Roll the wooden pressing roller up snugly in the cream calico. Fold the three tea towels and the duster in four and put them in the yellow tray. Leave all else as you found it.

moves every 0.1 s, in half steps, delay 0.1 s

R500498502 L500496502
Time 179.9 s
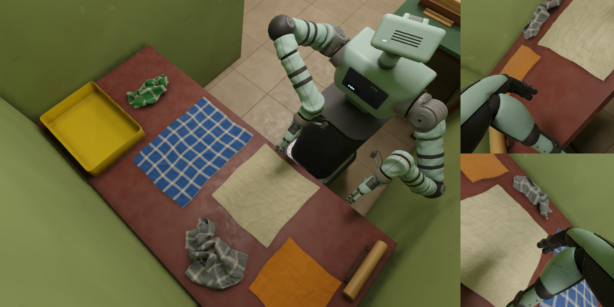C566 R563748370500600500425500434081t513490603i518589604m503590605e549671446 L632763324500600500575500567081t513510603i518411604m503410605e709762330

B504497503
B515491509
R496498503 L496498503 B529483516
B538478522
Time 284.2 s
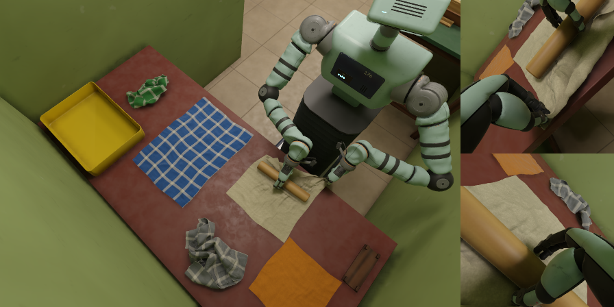C566 R563787343502600499437500423061t512502604i518576606m503576605e547745431 L612783343500600500569500573000t512463604i518460605m503464605e697736329

R500474502
R501464504500500502500
R499458506501500504500
R498458513499498504500e488492502
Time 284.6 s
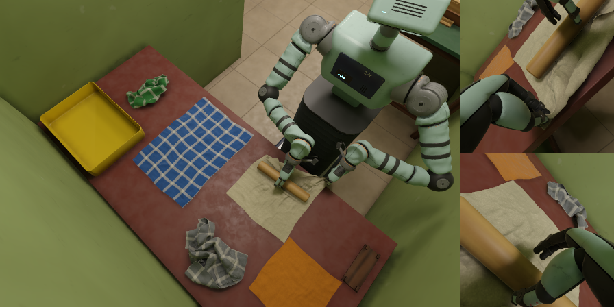C566 R563781343500600499437500422061t512502604i518576606m503576605e547745431 L612783343500600500569500573000t512463604i518460605m503464605e697736329

R498464521497496505500
R496474525495496505500
R496482525494498503500
R499490516
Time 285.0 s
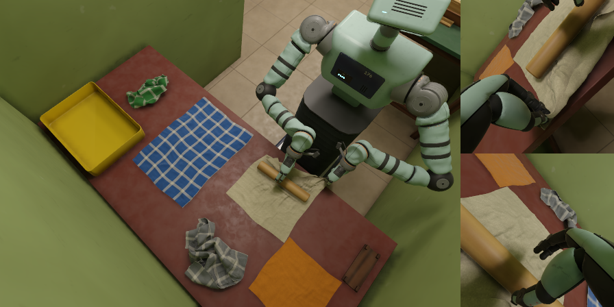C566 R562775347497600496439495421061t512502604i518576606m503576605e544744433 L612783343500600500569500573000t512463604i518460605m503464605e697736329

hold
hold
hold
hold
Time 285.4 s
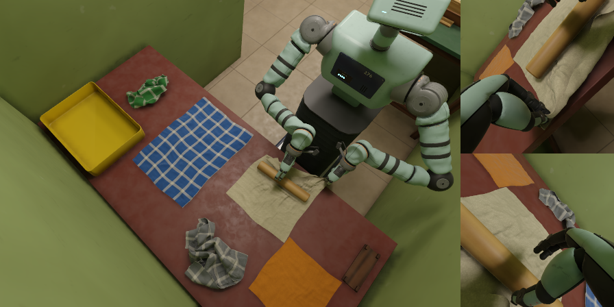C566 R562774348497600496439495421061t512502604i518576606m503576605e544745435 L612783343500600500569500573000t512463604i518460605m503464605e697736329

R498498514496498503500t500507500i500496500m500495500
R497498527493496505500t500512500i500490500m500489500
R496498537491496508500t500513500i500490500m500488500
R498498545489496508500t500512500i500490500m500488500
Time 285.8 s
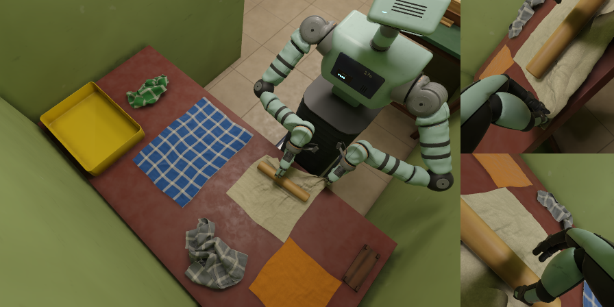C566 R561774352494600492441490420046t513510604i518570606m503569606e542746438 L612783343500600500569500573000t512463604i518460605m503464605e697736329

R498500547487496508500t500509500i500490500m500495500
R498502547486496511500t500502500i500494500m500494500e478502550
R500504547486494511500t500502500i500495500m500497500e478500550
R500506547486494511500t500503499i500496499m500497499e483500554
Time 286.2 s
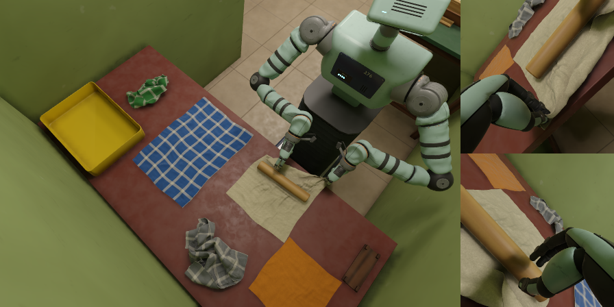C566 R561775362487597481445477419028t513519604i518559606m503559606e538748449 L612783343500600500569500573000t512463604i518460605m503464605e697736329

R502506544486494511500t501514497i499490497m500495498
R504508544484494511500t500501500i500499500m500499500
R505516542484492511500t501506499i500496499m500497500 L500498502
R506522535483492509500t500494501i500505501m500502501
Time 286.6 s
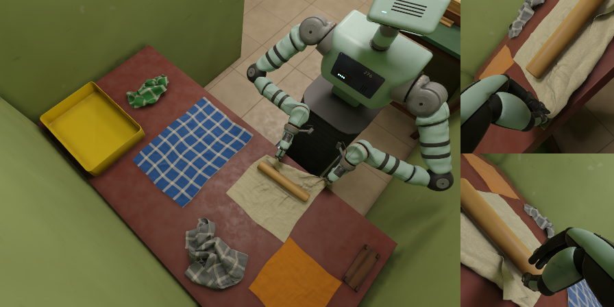C566 R561777371481593469452463421017t513525603i518554605m503556605e535748461 L612783343500600500569500573000t512463604i518460605m503464605e697736329

R507528527485494509500t500496501
R506534523487496508500i500504501
R505530517491496506500
R504522513492496503500e498498511
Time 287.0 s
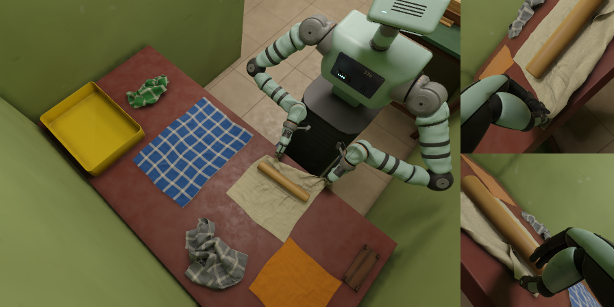C566 R562785376476587458458451423023t513522604i518557605m503557605e535748471 L612783343500600500569500573000t512463604i518460605m503464605e697736329

R503512508
hold
hold
hold
R500500498500502500500
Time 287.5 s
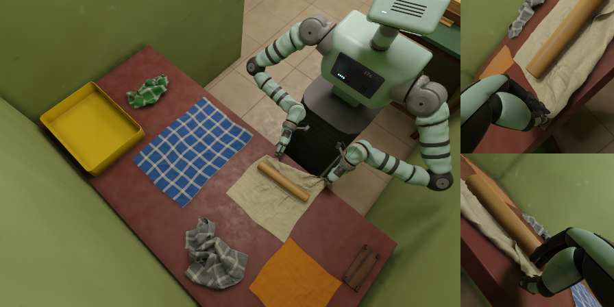C566 R562786377476587456459450424024t513521604i518558605m503557605e535748472 L612783343500600500569500573000t512463604i518460605m503464605e697736329

R499504494500504500500
R498506490500508500500
R498506488500508500500
R498502486500506498500
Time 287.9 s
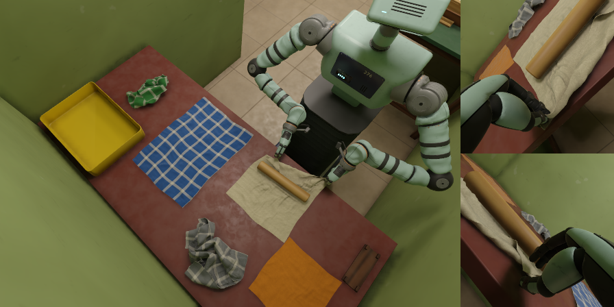C566 R562788376475587457457450425024t513521604i518558605m503557605e537750470 L612783343500600500569500573000t512463604i518460605m503464605e697736329

R494500487500506500500
R492498487
R492496487500504500500
R492496489
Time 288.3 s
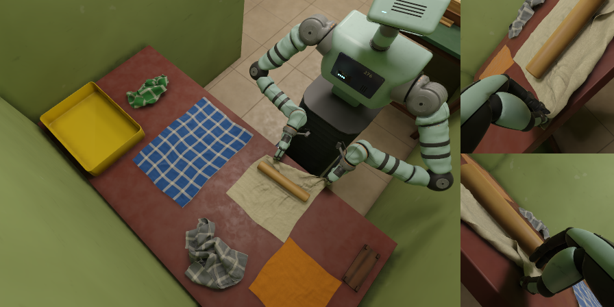C566 R561789372473587458454450427024t513521604i518558605m503557605e539751468 L612783343500600500569500573000t512463604i518460605m503464605e697736329

R495498493
R498498498
hold
hold
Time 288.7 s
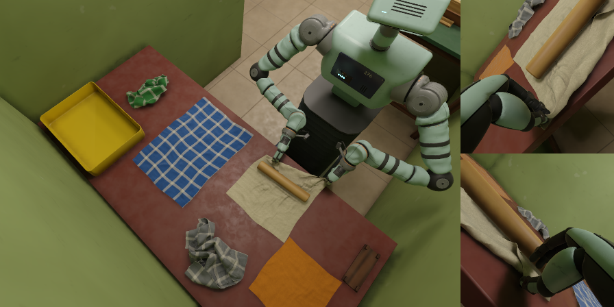C566 R559788370473587458453450427024t513521604i518558605m503557605e539752466 L612783343500600500569500573000t512463604i518460605m503464605e697736329

Rt500503500i500497500m500497500
Rt500505500i500495500m500495500
Rt500505500i500495500m500495500
Rt500504500i500494500m500495500
Rt500504500i500494500m500495500
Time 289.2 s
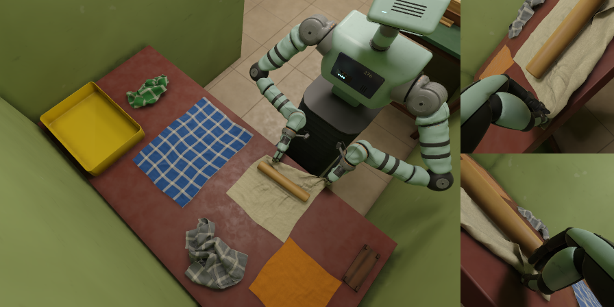C566 R559788370473587458453450427015t513526604i518553605m503553605e539752466 L612783343500600500569500573000t512463604i518460605m503464605e697736329

Rt500504500i500494500m500495500
Rt500504500i500494500m500495500
Rt500504500i500494500m500495500
Rt500504500i500494499m500494500
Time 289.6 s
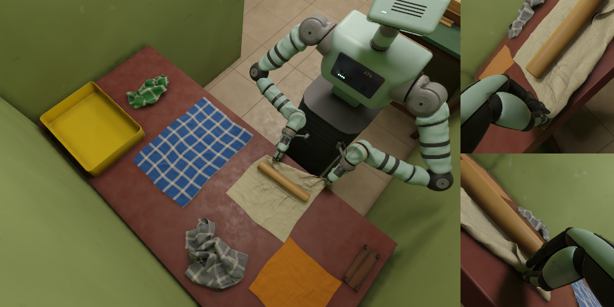C566 R559788370473587458453450427003t513530605i518545606m503546606e539752466 L612783343500600500569500573000t512463604i518460605m503464605e697736329

Rt500505500i500493498m500494500
Rt500505500m500494500
Rt500505500m500495500
Rt500507499
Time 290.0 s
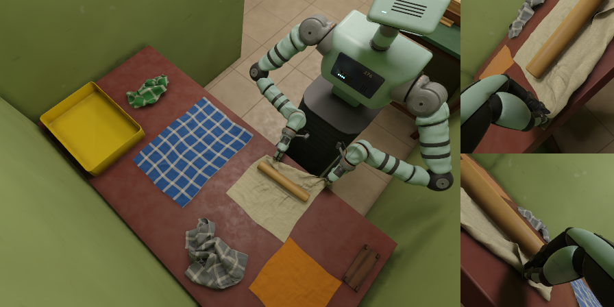C566 R559788370473587458453450427000t513533605i518541605m503540606e539752466 L612783343500600500569500573000t512463604i518460605m503464605e697736329

Rt500508499
Rt501512496i499494498m501496498
Rt503524489i498486494m501492495
Rt505536480i496476487m502488492
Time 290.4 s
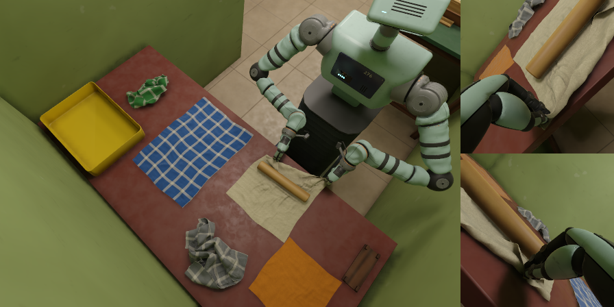C566 R559788370473587458453450427000t513536605i518542606m503539606e539752466 L612783343500600500569500573000t512463604i518460605m503464605e697736329

Rt505538478i496474485m501487491
Rt506537478i496474485
Ri496477486
hold
Rt501497501i500503501m500502501
Rt500495500i501504501m500505500
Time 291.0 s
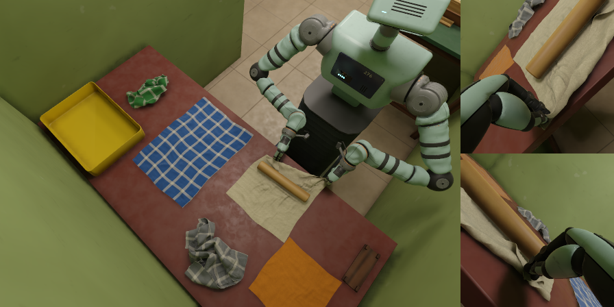C566 R559788370473587458453450427000t511541604i518538604m503537605e539752466 L612783343500600500569500573000t512463604i518460605m503464605e697736329

hold
Rm500504500
Rt500502498i500496499m499501500
Rt500501499m499501501
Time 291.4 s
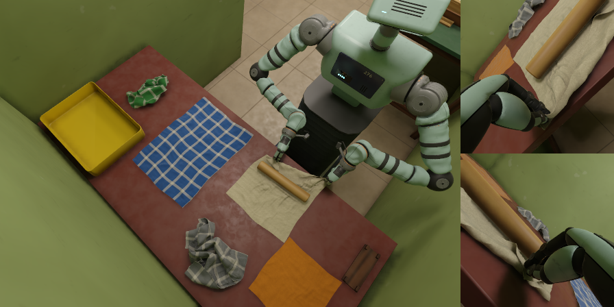C566 R559788370473587458453450427000t512539603i519544606m503540604e539752466 L612783343500600500569500573000t512463604i518460605m503464605e697736329

R500498500
R498502498502500498500i499498499
R498504500504500497500t499500500
R499502504506498497500t501511497i498491497m501494499
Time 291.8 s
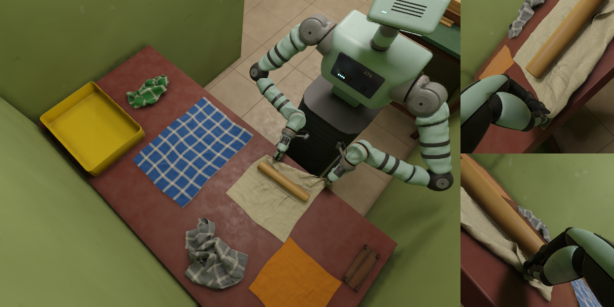C566 R559789370474587459452451427000t512539603i520542605m503540605e539751466 L612783343500600500569500573000t512463604i518460605m503464605e697736329

R500500510508496497500t503525489i497483491m501490496e486488498
R500500514506494497500t506534480i495477486m502487493
R499500516504492497500t505533480i496479487m501487492
R499498516504492497500i497479487
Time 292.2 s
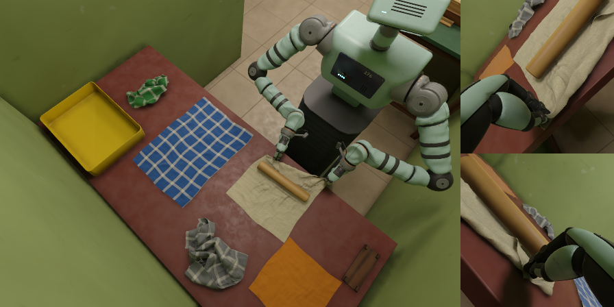C566 R559790372477590462454456423000t512542603i518538604m504539606e536749467 L612783343500600500569500573000t512463604i518460605m503464605e697736329

R499496516504492497500m501487492
R499496516504490497500t506531480i496478486
R497498515506490497500
R497498515506490497500
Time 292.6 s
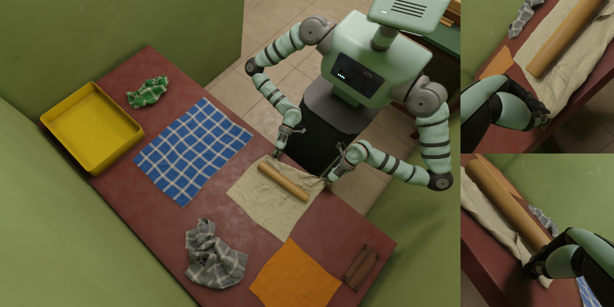C566 R559790375482591464459459419000t511545602i518539604m503538605e532745470 L612783343500600500569500573000t512463604i518460605m503464605e697736329

R497498515506488497500t501491503i500504501m500504500
R495498515506488497500i501505501
R493496516506488499500t500490504i501504500m500503500
R495498515506488499500t500495502i500499499m500500499
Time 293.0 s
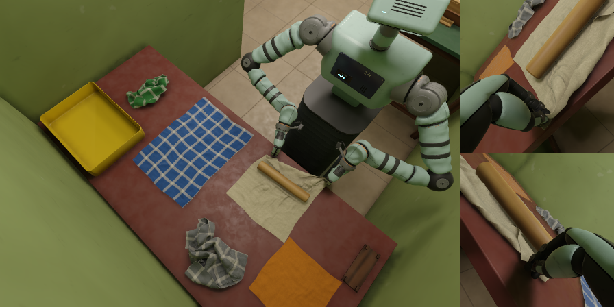C566 R558790378486593466464463414000t512545602i519541605m503541605e528741471 L612783343500600500569500573000t512463604i518460605m503464605e697736329

R494498513506488497500t499491503i501501500m500501500
R494498513506486497500e476466502
R492496514506486499500t498490502i501502500e478464500
R492498514506488499500i501502501
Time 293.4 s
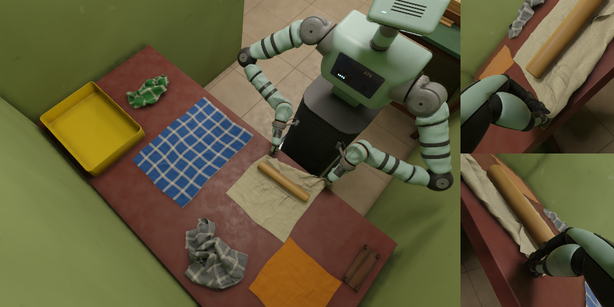C566 R556790382491595469474468409000t512545603i520542604m503541605e522733473 L612783343500600500569500573000t512463604i518460605m503464605e697736329

R492498514508488497500
R492498514508488497500t498494501i501499500m500499500
R494496511508488499500i501500500
R492496514508488499500t497494501
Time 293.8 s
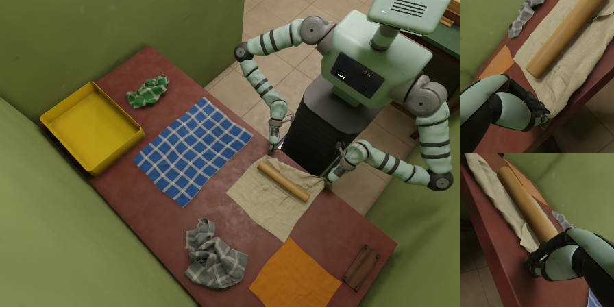C566 R554790384495596473481473406000t512544602i520541604m503541605e520728474 L612783343500600500569500573000t512463604i518460605m503464605e697736329

R492496512506488499500t497495501
R493496509506490499500
R495498509506492499500
hold
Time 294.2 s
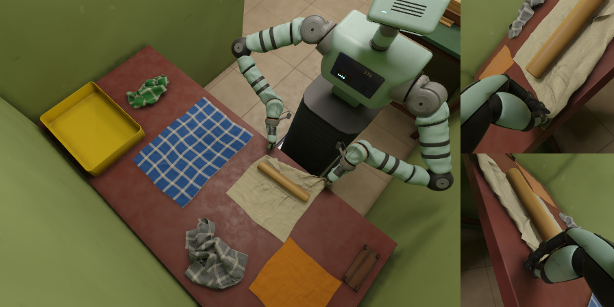C566 R553790386497597478489478403000t512544601i521540604m503540605e517722474 L612783343500600500569500573000t512463604i518460605m503464605e697736329

hold
hold
R504490497500504500500t497494502i501501501m500501500
R505484495502510500500t496486503i502507502m499508501
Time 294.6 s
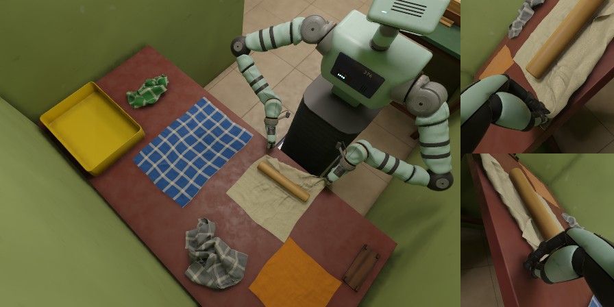C566 R552790387498598479490479403000t512544601i521540604m503540605e516721473 L612783343500600500569500573000t512463604i518460605m503464605e697736329

R505480493504514499500t496475503i503518503m498517501
R506478489506516501500t496472502i501526502m499522501
R508482488506516501500t499479501i499519500m500513500e499504472
R508486488504516499500t501489500i498510499m501509500
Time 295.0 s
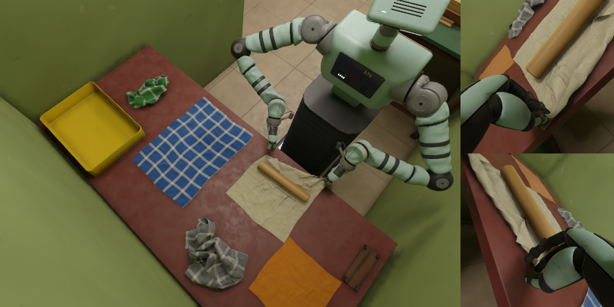C566 R553787385496598482481482403019t509524604i523556607m501555606e516721471 L612783343500600500569500573000t512463604i518460605m503464605e697736329

R506490487504516499500i498502499m501504500
R508494486504518499500t502499500i498500500
R508496486504518497500i498499500
R507496484504516497500t502501500i498499500m501501499
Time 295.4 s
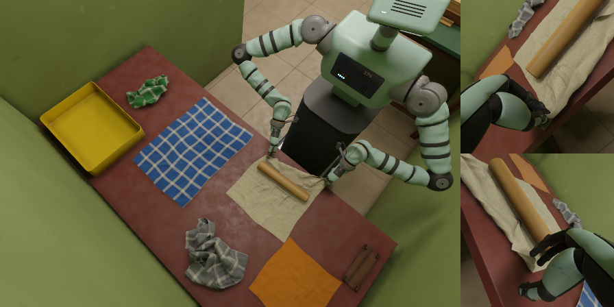C566 R555785382495599487467486407038t510514604i520565606m503563606e518725464 L612783343500600500569500573000t512463604i518460605m503464605e697736329

R507494483504516499500
R509496482506518499500
R509496482504518497500
R509496482504516497500t501501500i499499499e513512469
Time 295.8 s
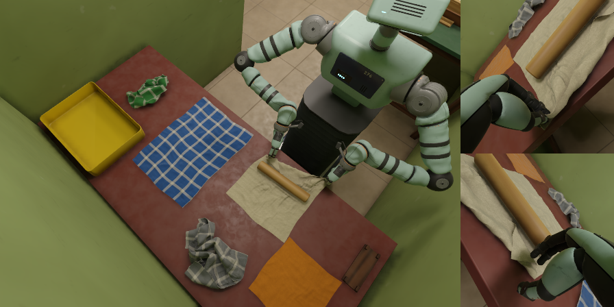C566 R556785378495599491456490411037t512514604i519564606m503564605e521729459 L612783343500600500569500573000t512463604i518460605m503464605e697736329

R509496482504516497500
R507496483504518499500i499500500
R507496483504518499500
R507498483502516500500
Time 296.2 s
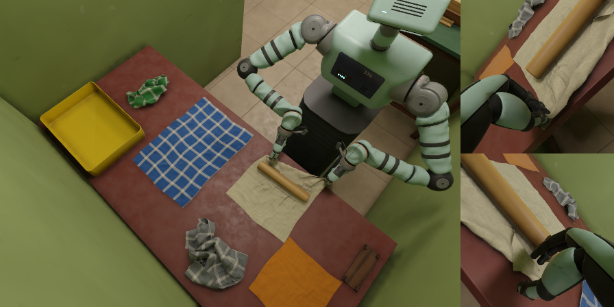C566 R558785374496600494445493417036t512515604i518563605m503564605e524732453 L612783343500600500569500573000t512463604i518460605m503464605e697736329

R506510489500512500500
R503518493500508500500
R502520498500506500500
R500516500
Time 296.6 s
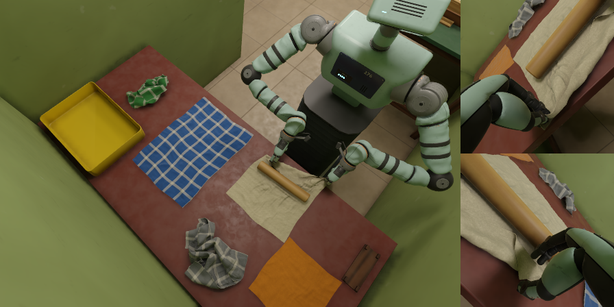C566 R559788371496600496436495423036t512515604i518564605m503564605e529737449 L612783343500600500569500573000t512463604i518460605m503464605e697736329

R500508502
hold
hold
hold
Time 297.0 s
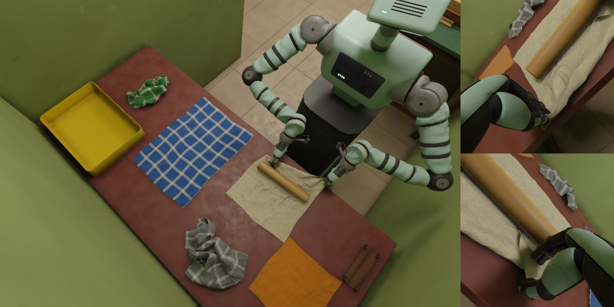C566 R559790371496600496436494423036t512515604i518564605m503564605e529738449 L612783343500600500569500573000t512463604i518460605m503464605e697736329

hold
R500500500
R500502500
R500502502
R502502502
R502502502
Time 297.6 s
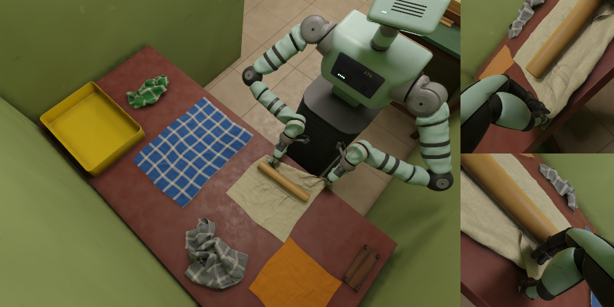C566 R559790370496600496436494423036t512515604i518564605m503564605e529738449 L612783343500600500569500573000t512463604i518460605m503464605e697736329

R500504502
hold
Rt501499501
R500504502t502499501
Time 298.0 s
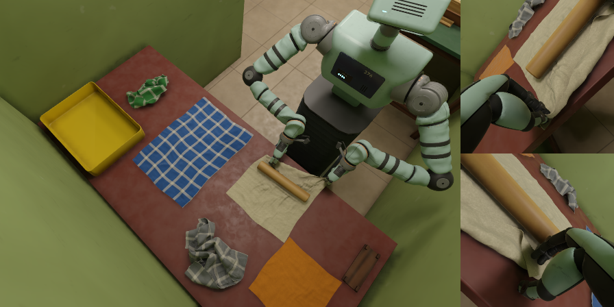C566 R559791370496600496436495423036t512515604i518564605m503564605e529738449 L612783343500600500569500573000t512463604i518460605m503464605e697736329

hold
hold
R500504502502500498500
R500506502505502495500
R500504502505502495500
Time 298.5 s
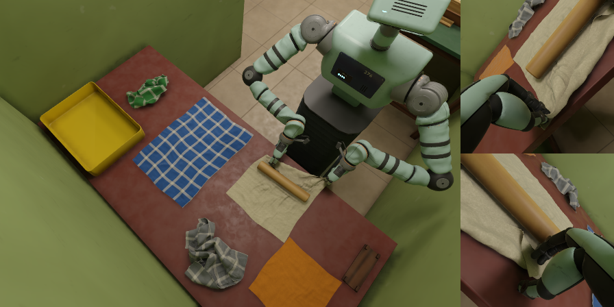C566 R559791370499600498435498424036t512516605i518564605m503564605e529738448 L612783343500600500569500573000t512463604i518460605m503464605e697736329

Rt502498500
Rm500499500
hold
Ri500499500m500499501
Rt499501500
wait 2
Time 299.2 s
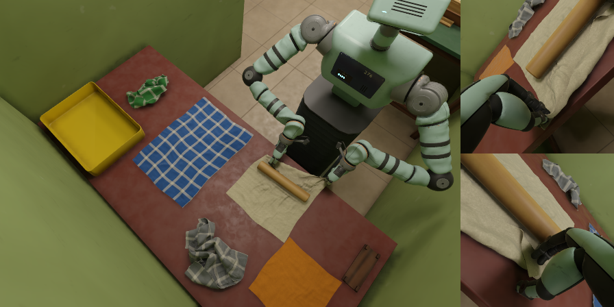C566 R559791370499600499435499424036t513515605i518564605m503564605e529738448 L612783343500600500569500573000t512463604i518460605m503464605e697736329

Rt499505500i500495500m500495500
R503502506t500505500
R503502508t500505500i500495500m500495500
R503502508t500505500i500495500m500495500
R505502505t500504500i500495500m500495500
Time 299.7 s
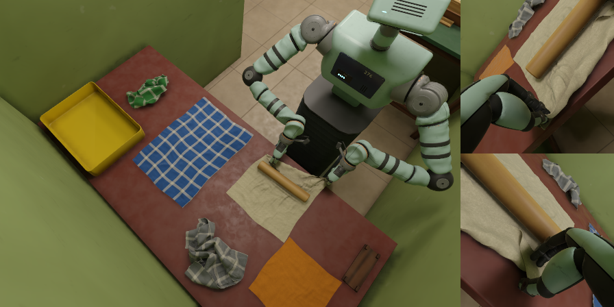C566 R559791371499600499435499424028t513519605i518560605m503559605e529738448 L612783343500600500569500573000t512463604i518460605m503464605e697736329

R505502505t500505500i500495500m500495500
R505504507t500505500i500495500m500495500
R503504508i500495500m500495500
R503502508t500505500i500495500m500495500
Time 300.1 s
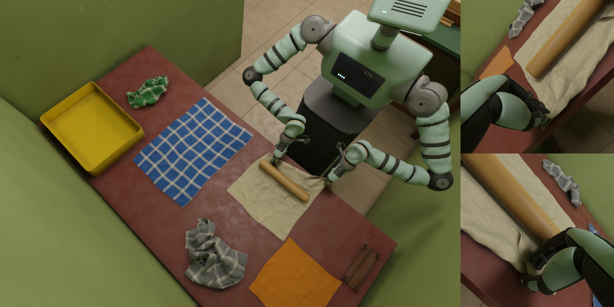C566 R560791371499600499435499424018t513524605i517555605m503554605e530738449 L612783343500600500569500573000t512463604i518460605m503464605e697736329

R503504508t500505500i500494500m500495500
R503504508t500505500i500494500m500495500
R505504507t500505500i500494500m500495500
Rt500505500i500494500m500495500
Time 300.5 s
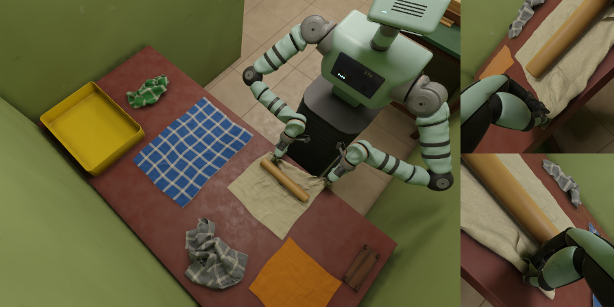C566 R561791372499600499435499424007t513529605i517550606m504548605e530739449 L612783343500600500569500573000t512463604i518460605m503464605e697736329

R503504506t500506500i500493500m500495500
Rt500507500m500495500
R501504504t500508499i500498499m500494500
Rt500513496i500491497m500496498
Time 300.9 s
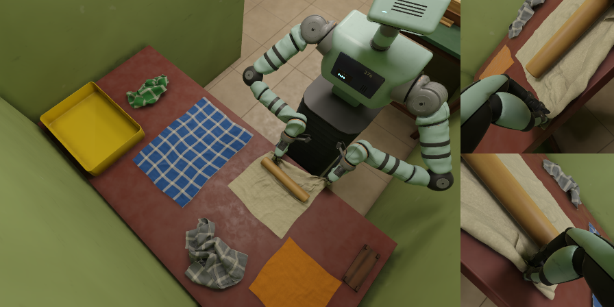C566 R561791373499600499435499424001t513531606i518545606m503544606e530739449 L612783343500600500569500573000t512463604i518460605m503464605e697736329

R501504504t502529489i498481492m501489495
Rt505542478i496473485m501485491
Rt505545475i495472483m501484491
hold
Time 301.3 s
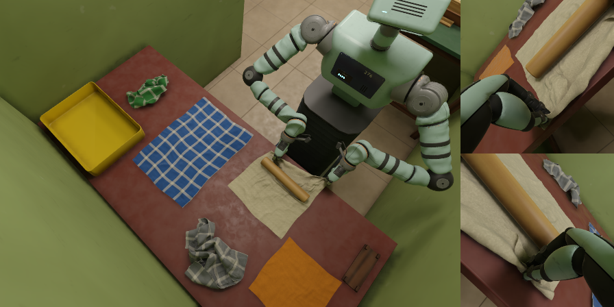C566 R561791373499600499435499424000t513532606i518542605m504543606e530739449 L612783343500600500569500573000t512463604i518460605m503464605e697736329

Ri495475484
hold
hold
hold
Ri495476485
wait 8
R500496502
R501492504
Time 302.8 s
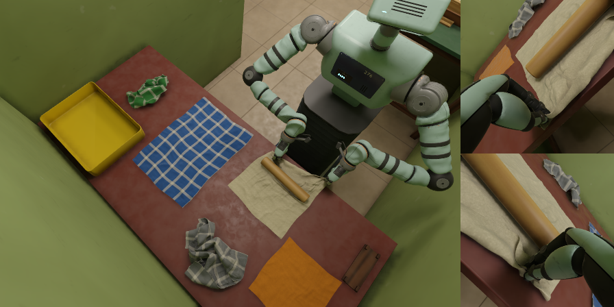C566 R561791373499600499435499424000t511532606i518540605m503542606e530739449 L612783343500600500569500573000t512463604i518460605m503464605e697736329

R501488504
R501482506502500498500
R499474508
R498472511
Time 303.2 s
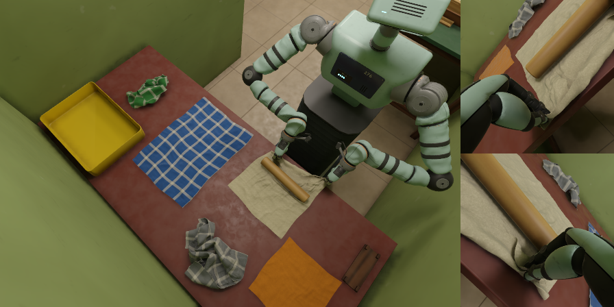C566 R561788373500600500435500424000t511532606i518540605m503542606e529738450 L612783343500600500569500573000t512463604i518460605m503464605e697736329

R496474511
R497476515
R497476517
R497480517
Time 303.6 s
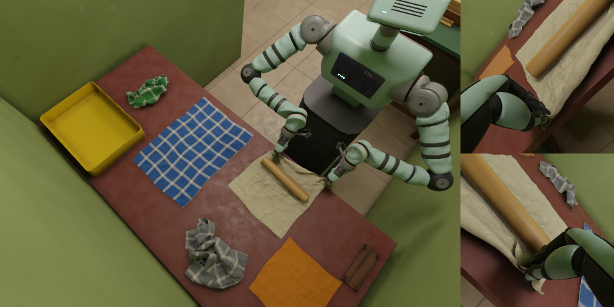C566 R560783375501600500435501424000t511532606i518540605m503542606e527737451 L612783343500600500569500573000t512463604i518460605m503464605e697736329

R498486513
R499492508
hold
hold
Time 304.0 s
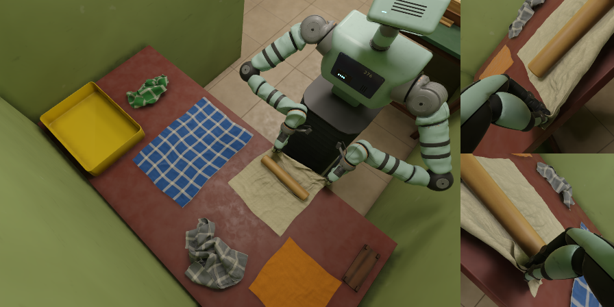C566 R560780378501600500435501424000t511532606i518540605m503542606e526736453 L612783343500600500569500573000t512463604i518460605m503464605e697736329

hold
R500496502
hold
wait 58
R500496500 L498492500
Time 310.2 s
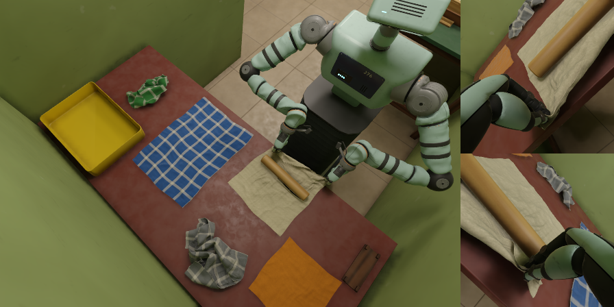C566 R560780378501600500435501424000t511532606i518540605m503542606e526736453 L612783343500600500569500573000t512463604i518460605m503464605e697736329

R498496498 L495484497
R496494499 L491476493
R495492497e497492492 L486472492500502498500
R495492495500502502500e496492490 L484470491502504498500
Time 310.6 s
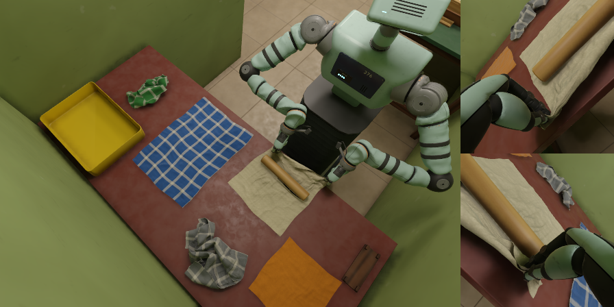C566 R559780377501600500435501424000t511532606i518540605m503542606e526735453 L611779341500600500569500573000t512463604i518460605m503464605e696735328

R493492495 L484470489
R493492495498502500500 L483470487
R495494495498504500500 L481472487500502500500
R493492493 L481472485
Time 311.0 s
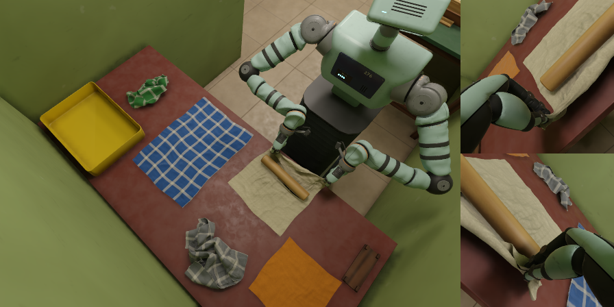C566 R557779375500600500434500425000t511532606i518540605m503542606e525734452 L607773338501600501570499571000t512463604i518460605m503464605e693732325

R493492493500502500500 L481474485
R493494495500502500500 L481476483
R493494495500504500500 L481476483
R493492495 L481476485498502500500
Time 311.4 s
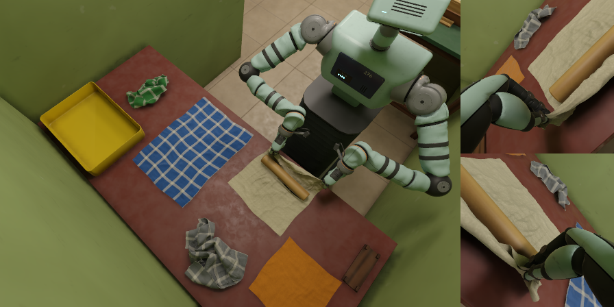C566 R556778374500600500432500426000t511532606i518540605m503542606e525734450 L602768334501600501571499571000t512463604i518460605m503464605e689729323

R493492495500502500500 L479478483
R493492493500502500500 L478480481
R493492493498504500500 L478480481
R491494493 L478484481
